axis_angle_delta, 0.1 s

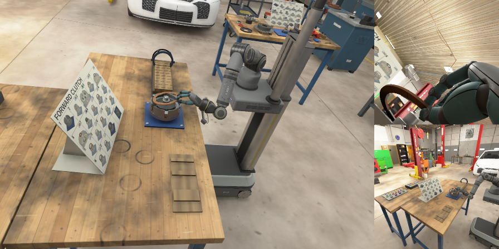R 519 293 994, 86 -32 -39, 39 -5 92, 0, tips 14 30 106, 19 42 101, 3 40 99. Base. Camera 687 1273 1660, -19 -75 -63, -98 10 17

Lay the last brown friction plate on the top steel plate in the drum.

position: -0.1 0.1 -2.1; rotation: -0.55 -0.84 0.00 1.8; thumb: 0.1 1.5 -0.5; index: -0.2 -0.6 -0.3; middle: 0.1 -0.5 -0.3
